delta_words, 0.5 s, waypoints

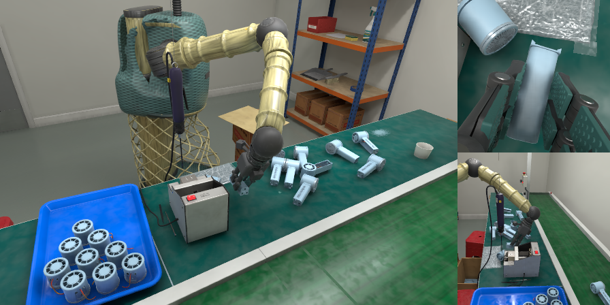R 55 600 803, -27 88 40, 91 10 39, 28. Camera 672, 1 52 85, 100 -2 0

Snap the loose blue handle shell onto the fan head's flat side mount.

R right 5 down 30 near 5 tipaway 4 ccw 5 tipright 4 close 13
